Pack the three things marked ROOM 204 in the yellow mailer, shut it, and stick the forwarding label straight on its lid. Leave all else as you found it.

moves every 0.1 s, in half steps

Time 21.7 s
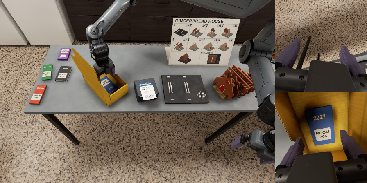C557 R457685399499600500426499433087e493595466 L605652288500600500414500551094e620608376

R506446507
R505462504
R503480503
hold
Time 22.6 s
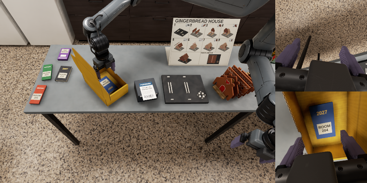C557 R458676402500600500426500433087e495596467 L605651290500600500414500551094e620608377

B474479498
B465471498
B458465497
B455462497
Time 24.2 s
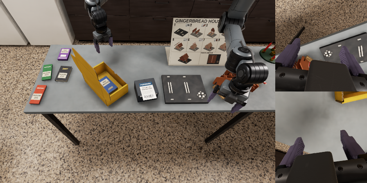C557 R450676454500600500425500434087e488596519 L595652339500600500415500552094e612608427

R476512505500506500500
R450524509500512500500
R426534514500518500500
R411542518500524500500
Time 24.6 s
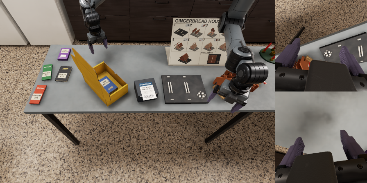C557 R438682456500600500418500442087e484597517 L595652339500600500415500552094e612608427

R403540517500526500500
R398534514500526500500
R395524511500526500500e445508456
R392514508499526502500e442506453
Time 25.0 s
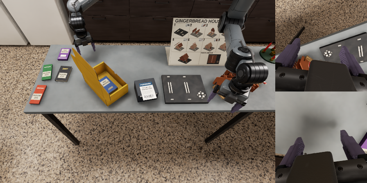C557 R418688459501600500409500458087e472598509 L595652339500600500415500552094e612608427

R391506505501524503500e434498452
R391500505502524501500e427492451
R391496509500526500500e429484454
R395492520500528500500
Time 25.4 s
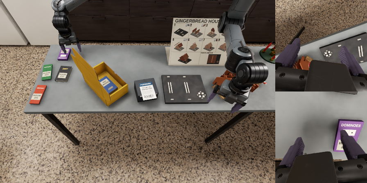C557 R392689460500600500402500479087e457597498 L595652339500600500415500552094e612608427

R406484540502526501500
R420478553501524503500
R445480550499520502500
R467486540500514500500
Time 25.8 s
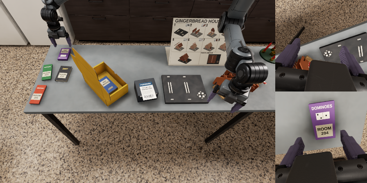C557 R376685470500600500400500495087e445590494 L595652339500600500415500552094e612608427

R484492521
hold
hold
hold
hold
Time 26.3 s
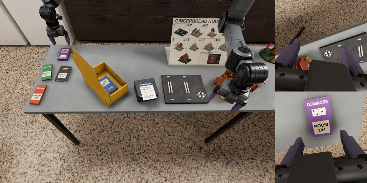C557 R375684472500600500400500497087e443589494 L595652339500600500415500552094e612608427

hold
R498520488500502500500
R498542475500504500500
R499560467
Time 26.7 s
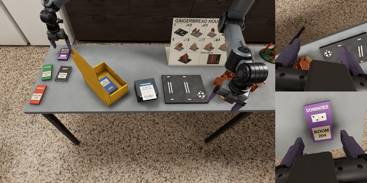C557 R375690468500600500400500498087e442589490 L595652339500600500415500552094e612608427

R498566471500502500500
R497560481
R499544493
R500524500
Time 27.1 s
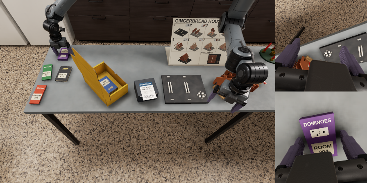C557 R375702465501600500400501499087e437587477 L595652339500600500415500552094e612608427

hold
hold
R499500502502500501494
hold
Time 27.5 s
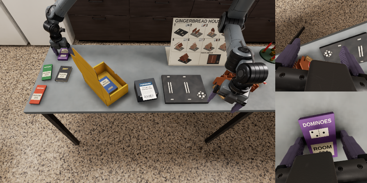C557 R374702465500600500400500499087e436586476 L595652339500600500415500552094e612608427

hold
hold
hold
R500500500500500500494
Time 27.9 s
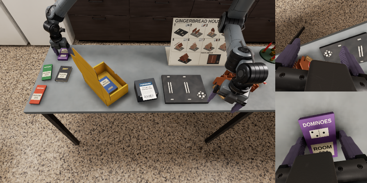C557 R374702465500600500400500499076e436586476 L595652339500600500415500552094e612608427

hold
R500500500500500500494
hold
R500500500500500500494
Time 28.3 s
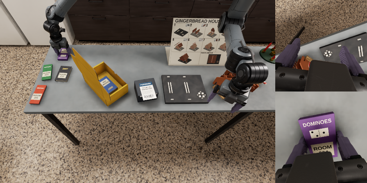C557 R374702465500600500400500499069e436586476 L595652339500600500415500552094e612608427

hold
R500500500500500500494
hold
R500500500500500500494
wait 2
R500474500498502499500e521514537
R503448497498504499500e536522563
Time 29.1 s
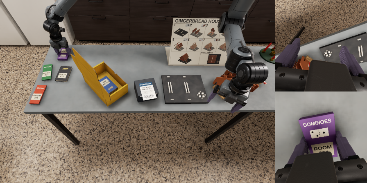C557 R375702465500600500400500499064e438588479 L595652339500600500415500552094e612608427

R517434492500512500500
R529432478500522500500
R541452472500530500500
R546476470500534500500
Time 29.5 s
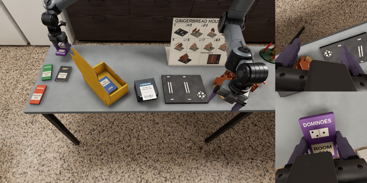C557 R380687461499600500401499515064e448594490 L595652339500600500415500552094e612608427

R549488467499536497500
R549488467499538497500
R547488468500536500500
R547490468500536500500
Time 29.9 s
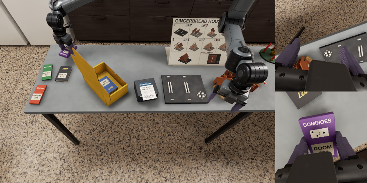C557 R391684454500600500409500541064e460601489 L595652339500600500415500552094e612608427

R547490466500536500500
R547488466500536500500
R548488469500538500500
R551488474501538498500
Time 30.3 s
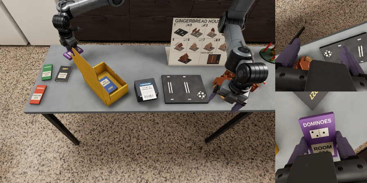C557 R401682447499600500424500565064e472607483 L595652339500600500415500552094e612608427

R553488479501536498500
R554488482500536500500
R555490484500536500500
R557488485500536500500
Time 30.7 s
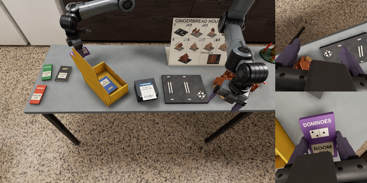C557 R413679443500600500446500584064e487610478 L595652339500600500415500552094e612608427

R555488484500536500500
R555490484500536500500
R550490480500536500500
R548492475500536500500
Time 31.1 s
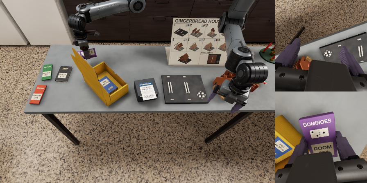C557 R424677440500600500468500595064e500611476 L595652339500600500415500552094e612608427

R543494466500536500500
R539498460500536500500
R537500455500536500500
R533498453498536499500
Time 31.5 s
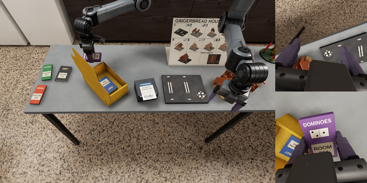C557 R433676433500600501495499600064e506610479 L595652339500600500415500552094e612608427

R534500452498536499500
R534500452500536500500
R535500454500536500500
R535500454500536500500
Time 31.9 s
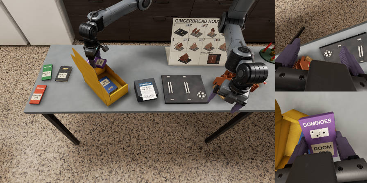C557 R441676422500600500523500597064e506610481 L595652339500600500415500552094e612608427

R534500452500536500500
R534498452500536500500
R534498452498536499500
R535500454498536499500
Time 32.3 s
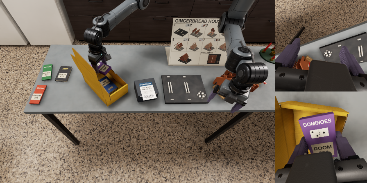C557 R450676411500600500552500585064e504610482 L595652339500600500415500552094e612608427

R535500454500536500500
R532500457500532500500
R523498466500526500500
R517498477500518500500
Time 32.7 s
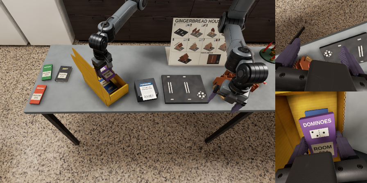C557 R457676402500600500571500570064e501610480 L595652339500600500415500552094e612608427

R509500489500510500500
hold
hold
R494524493
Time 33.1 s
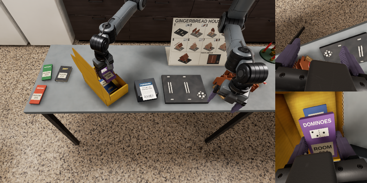C557 R458676400500600500575500567064e500610480 L595652339500600500415500552094e612608427

R491552490
R491572492
R494582498
R498572499e479500489
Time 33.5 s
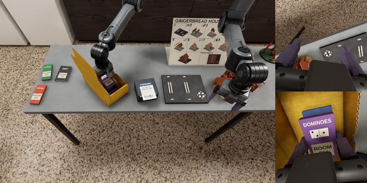C557 R457691399500600500574499567064e497611476 L595652339500600500415500552094e612608427

R500550500499500502514
R498524499
hold
R500500500
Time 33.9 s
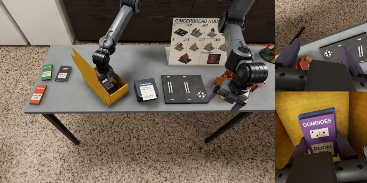C557 R456698399500600500574500567064e494611475 L595652339500600500415500552094e612608427

hold
hold
hold
hold
R502478501
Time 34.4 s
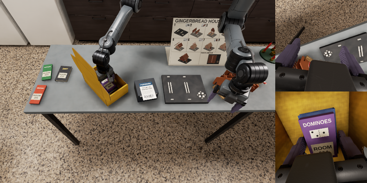C557 R456697399500600500574500567078e494611475 L595652339500600500415500552094e612608427

R502452501
R505432504
R507418505
R506410511
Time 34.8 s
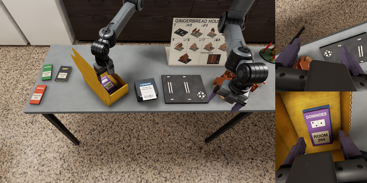C557 R458681400500600500574501567078e498610479 L595652339500600500415500552094e612608427

R505406519501502498500
R502408529
R498412534500504500500
R496416535e531494509
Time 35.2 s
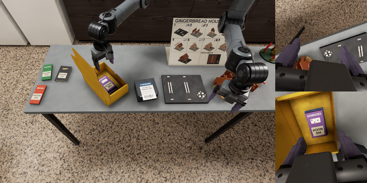C557 R458661406500600499576501566078e504610483 L595652339500600500415500552094e612608427

R496422533
R498438525503502499500
R499458517
R499478508
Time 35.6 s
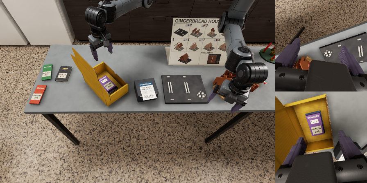C557 R457649411500600500576500565078e509609483 L595652339500600500415500552094e612608427

hold
hold
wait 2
R500502500
R500508500e502508501 L500508500e500508500
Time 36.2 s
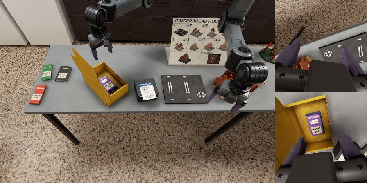C557 R457649411500600500576500565078e509609483 L595652339500600500415500552094e612608427

R500522500e502524501 L500522500e500524500
R500538500e502538501 L500538500e500538500
R500548500e501542503 L500548500e497542501
R500550500e501540503 L500550500e497542501
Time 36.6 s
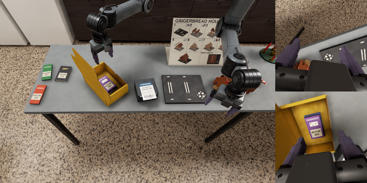C557 R457658411500600500576500565078e509616484 L595661339500600500415500552094e611615427

R500546500e501540503 L500546500e499540502
R500540500e501540503 L500540500e500540500
R500538500e501540503 L500538500e500540500
R500538500e502540501 L500538500e500540500
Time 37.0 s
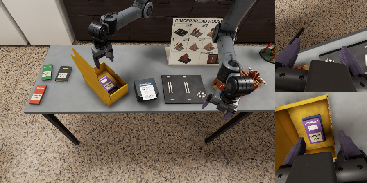C557 R457668411500600500576500565078e509624484 L595670339500600500415500552094e611623427

R500538500e502540501 L500538500e500540500
R500536500e502540501 L500536500e503540499
R500526500e501540498 L500526500e505540498
hold
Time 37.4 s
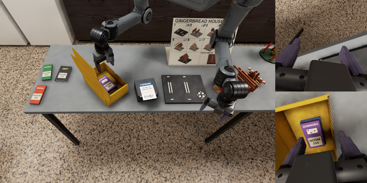C557 R457674411500600500576500565078e509633484 L595677339500600500415500552094e612632427

L500502500
hold
R500504500
hold
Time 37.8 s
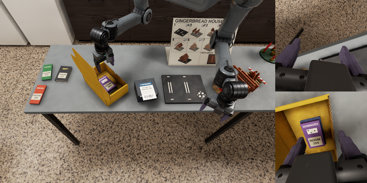C557 R457674411500600500576500565078e509634483 L595677339500600500415500552094e612633427

R497502503
R480502515500504500500
R462502533500506500500
R441504551500508500500
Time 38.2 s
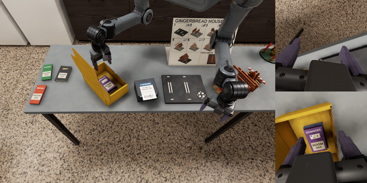C557 R451675416500600500578500562078e510634483 L595677339500600500415500552094e612633427

R426506560500510500500
R420506563499512502500
R419506567499512502500
R418506569500510500500
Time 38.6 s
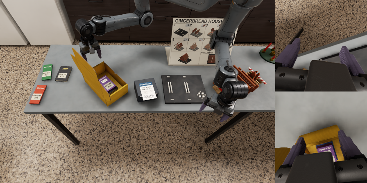C557 R434676430500600499583500555078e510634478 L595677339500600500415500552094e612633427

R417506566502510501500
R417506566502512501500
R416504568501512503500
R416504564499512502500
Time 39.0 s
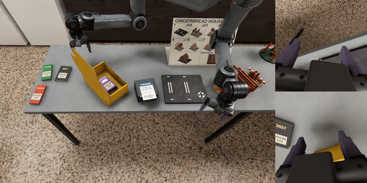C557 R415677445500600500588500548078e502636472 L595677339500600500415500552094e612633427

R412502551500512500500
R409496515502514501500
R407490477502514501500
R419486445502514501500
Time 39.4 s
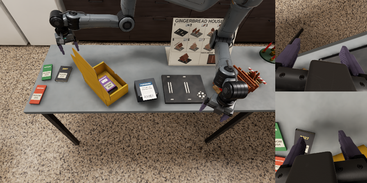C557 R398677447501600500592500540078e484635468 L595677339500600500415500552094e612633427

R432484425499512502500
R437488420499512502500
R432494420500512500500
R424508430499512502500
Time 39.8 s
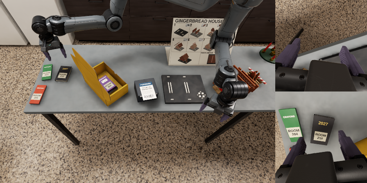C557 R381675427501600500595500530078e467630461 L595677339500600500415500552094e612633427

R419522441499512502500
R420536454500510500500
R423540462499510502500
R438534473499508502500
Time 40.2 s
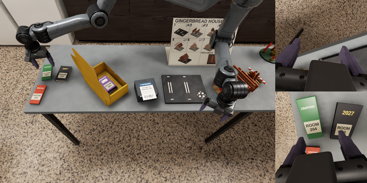C557 R364682418500600500598500522078e449619451 L595677339500600500415500552094e612633427

R458524482499506502500
R480514491
hold
hold
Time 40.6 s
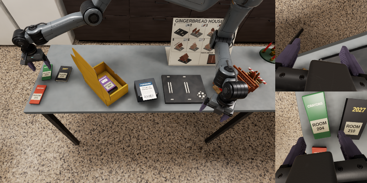C557 R360684416500600500598500520078e443614448 L595677339500600500415500552094e612633427

hold
R495520511500498500500
R494542524
R494558530500498500500e481488514
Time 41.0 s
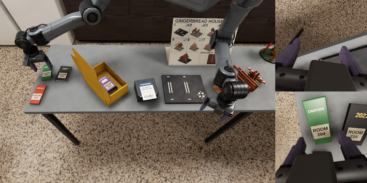C557 R359691419500600500598500521078e442613449 L595677339500600500415500552094e612633427

R493566527
R495560517
R498544504
R500522500
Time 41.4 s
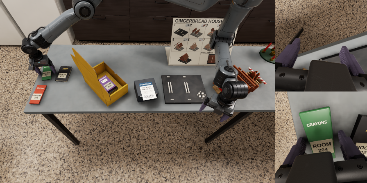C557 R358702422500600500598500521078e435606449 L595677339500600500415500552094e612633427

hold
hold
R500500500500500500494
hold
hold
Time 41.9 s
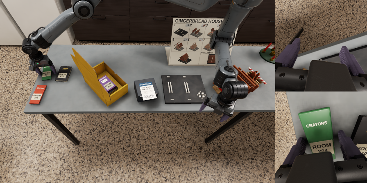C557 R358702422500600500598500521078e434605449 L595677339500600500415500552094e612633427

hold
R500500500500500500494
hold
R500500500500500500494
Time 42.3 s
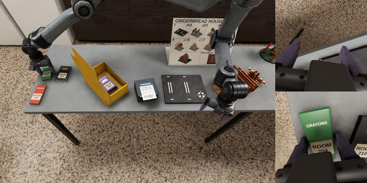C557 R358702422500600500598500521066e434605449 L595677339500600500415500552094e612633427

hold
R500500500500500500494
hold
R500500500500500500494
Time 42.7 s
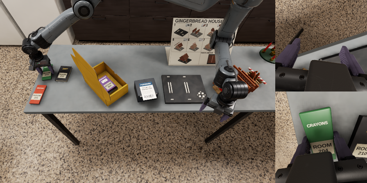C557 R358702422500600500598500521056e434605449 L595677339500600500415500552094e612633427

hold
hold
hold
R500484500
R500466500
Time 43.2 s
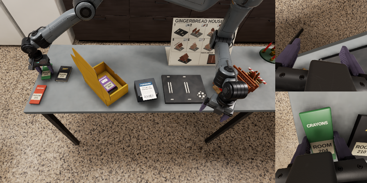C557 R358700422500600500598500521055e435607449 L595677339500600500415500552094e612633427

R502454501
R500448500
R498454499
R498468499
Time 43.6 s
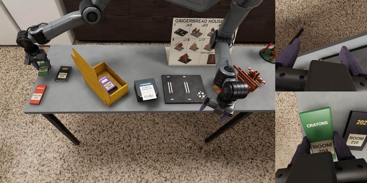C557 R358690422500600500598500521055e441613451 L595677339500600500415500552094e612633427

R500482500
hold
hold
hold
hold
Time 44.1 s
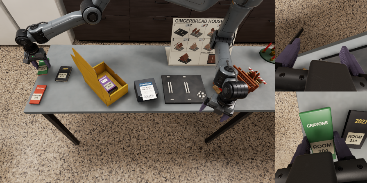C557 R358689422500600500598500521055e442614451 L595677339500600500415500552094e612633427

R500492500e499492502 L500492500e500492500
R500476500e499478502 L500476500e500478500
R498460499e499464502 L500462500e501464498
R498450499e502460501 L500450500e503458499
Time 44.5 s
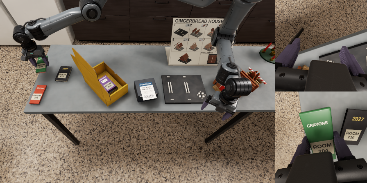C557 R358682422500600500598500521055e442609452 L595670339500600500415500552094e612628427

R500450500e502460501 L500448500e503458499
R502458501e502460501 L500456500e501460498
R500460500e500460500 L500462500e500460500
R500460500e500460500 L498462499e498460499
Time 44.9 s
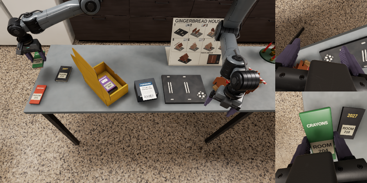C557 R358673422500600500598500521055e442601452 L595662339500600500415500552094e612619427

R500460500e500460500 L498460499e498460499
R500460500e500460500 L500460500e500460500
R500468500e498458499 L500468500e499460502
R498482499e496466498 L500484500e497470503
